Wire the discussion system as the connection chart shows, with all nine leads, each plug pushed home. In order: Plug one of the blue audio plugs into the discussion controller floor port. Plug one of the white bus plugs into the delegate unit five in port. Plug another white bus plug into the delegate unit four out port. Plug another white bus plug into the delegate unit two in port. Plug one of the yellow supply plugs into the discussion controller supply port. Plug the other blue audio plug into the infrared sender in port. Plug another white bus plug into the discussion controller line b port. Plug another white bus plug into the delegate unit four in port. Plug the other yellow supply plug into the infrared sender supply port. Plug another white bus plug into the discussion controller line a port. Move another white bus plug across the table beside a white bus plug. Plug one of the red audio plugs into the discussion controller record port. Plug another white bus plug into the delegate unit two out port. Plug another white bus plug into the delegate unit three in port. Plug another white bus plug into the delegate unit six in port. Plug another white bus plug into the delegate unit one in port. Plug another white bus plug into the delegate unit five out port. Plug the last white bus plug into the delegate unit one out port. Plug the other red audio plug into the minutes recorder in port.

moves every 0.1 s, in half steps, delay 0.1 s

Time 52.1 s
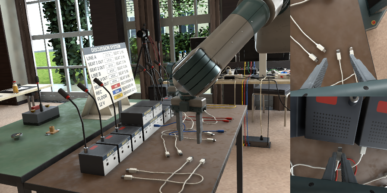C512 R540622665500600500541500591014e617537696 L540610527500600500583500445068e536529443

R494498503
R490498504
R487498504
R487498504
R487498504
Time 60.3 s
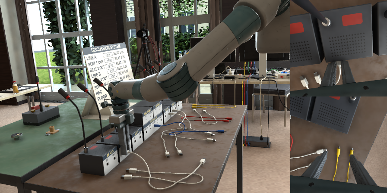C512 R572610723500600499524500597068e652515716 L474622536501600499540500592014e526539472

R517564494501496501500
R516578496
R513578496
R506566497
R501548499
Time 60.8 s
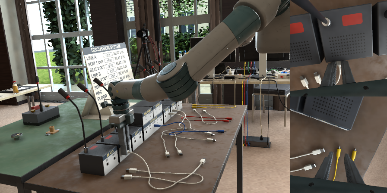C512 R575622722500600500523500597034e652520714 L474622536501600499540500592014e526539472

R499534499
R501520499 L494498503
R499508499501500499466 L499500501503500503512
R500502500 L500500500
hold
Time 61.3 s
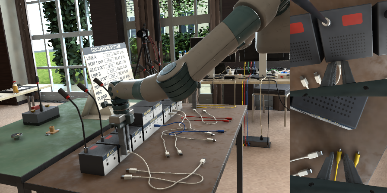C512 R575630722500600500523500597013e651524712 L474622537501600500540500592023e526539471

hold
R501494499 L504494499
R501470499 L510470496
R501442499 L518442490500500500508
R498416490 L538418473499500499500
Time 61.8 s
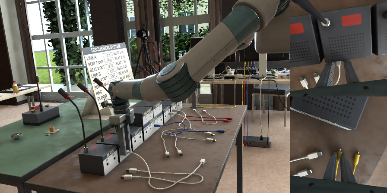C512 R575629722501600500523500597012e651523713 L474621537500600500540500592026e526538470

R494404477e510456518 L563408458499500496500
R482398452500502500500 L586406438497500494500
R467398425500504500500 L602408427499500493500
R452410397500506500500 L611408421497500492500
R443428378499506499500 L615410419497500492500e533438403
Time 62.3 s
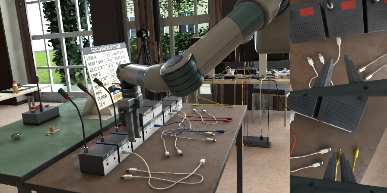C512 R572610716500600501524499597012e653515716 L487603528501600499540500592034e529531455

R439452365499506499500 L615410419497500492500
R436472359499508499500 L615410419496498490540
R436486356500508500500 L614410421496498490540
R435494355500508500500e401542462 L608414424496500490540
R435498355499508501500e396542455 L594428435497500492526
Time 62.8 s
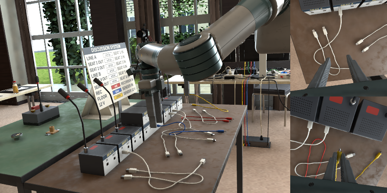C512 R559600689500600501529499596012e639520713 L510584512506600497539500592064e537517434

R432498355499508501500e395542448 L573444451499500493500
R432498355499508501500e390542438 L546466470
R433500357
R435508358500506500500
R435520358499508501500
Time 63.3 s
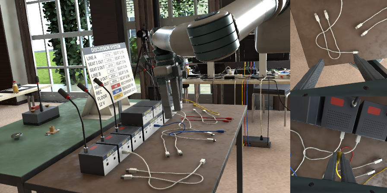C512 R545600659500600500534500594012e617529702 L524573502509600496540500592090e544506424

R439538362499508501500
R442556371499508501500
R445566388
R449570409500506503500e438538412
R451568444
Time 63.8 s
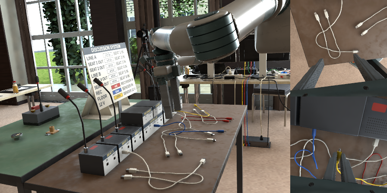C512 R531609631501600500539500592012e598539682 L524573502510599496540500592090e544506424

R453562477
R455546501
R461530512
R475514512
R487504507
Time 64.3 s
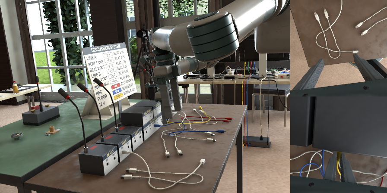C512 R521621624500600500540500591012e591543672 L524573502510599496540500592090e544506424

hold
R501498501500500500500
hold
hold
hold
R503498503
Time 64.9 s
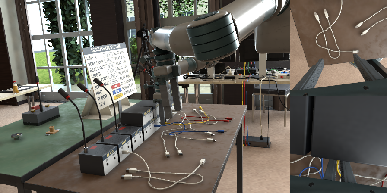C512 R519622625500600500540500592012e590543671 L524573502510599496540500592090e544506424

L504496504
R504498504
hold
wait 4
R497500503
R493500504
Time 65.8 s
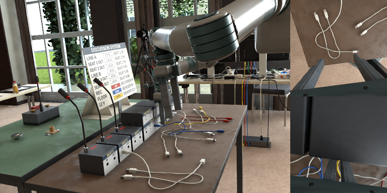C512 R519622626500600500540500591012e591543671 L524573502510599496540500592090e543506424

R489498506
R489498506
R489498506
R490498507
R486498509
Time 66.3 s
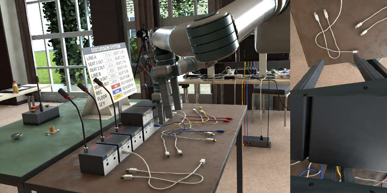C512 R517622626500600500540500591012e589542670 L524573502510599496540500592090e543506424

R483498509
R482498510
R480498512
R482498510
hold
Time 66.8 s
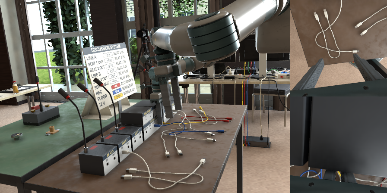C512 R515622627501600500540500592012e588542669 L524573502510599496540500592090e543506424

hold
R496498504 L517508525500520500478
R501498501501500504514 L535518551501542501500
L556530583501570501500
R506494500 L572538604501590504500
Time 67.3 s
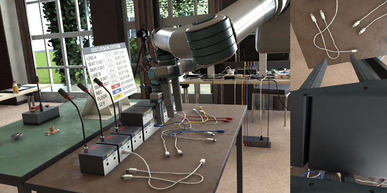C512 R515622627501600500540500591023e588542669 L526574505509599496548499588068e542509427

R513472498 L581542621503604503500e438598621
R523444500500500500508 L584542629503608503500e428578637
R545426516 L584544632503610503500e423556651
R571422536500500497500 L582544633504610501500e424538661
R597428558499500496500 L589546629504610501500e434534665
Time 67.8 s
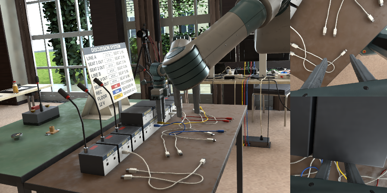C512 R518615628500600500540500592034e590540673 L541584529503600493594500535068e529527451

R615434574497500494500 L598544626506610500500e450536669
R624440582e595468601 L599544625504612499500e457524676
R628442583497500494500 L596544625504610499500e470520680
R628442583 L592546626504610499500e484518680
R630444582499500493500 L592548626504610496500
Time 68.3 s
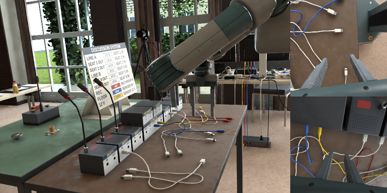C512 R540601642501600499540500592034e607534693 L560594556498600495590500456068e518534488

R630442582499500493500 L591546628504610496500
R630442582499500493500 L592546626504610496500
R630442582499498493500 L591544625504608496500
R628442581499498493500 L586542618503604494500
R628442581499500493500 L573536600501588496500
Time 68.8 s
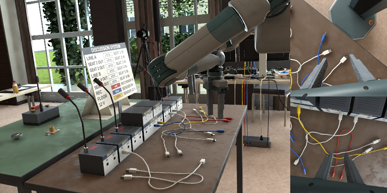C512 R566589659504600498540500592034e632524710 L579604583498600499530499405068e520537525

R627442582497500494540 L555526576503568497500
R624442579497500494540 L533516543503540497500
R618444574497500494539 L516506518
R598452560 L506502503501506499500
R576464546499500496500
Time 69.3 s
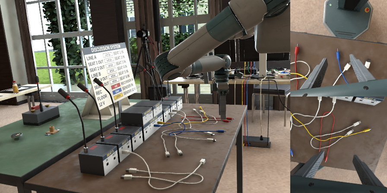C512 R592578677507600496540500592090e662506719 L590610599500600499485499401068e526535544

R546478528
hold
L501498499
hold
R503496497501500499500
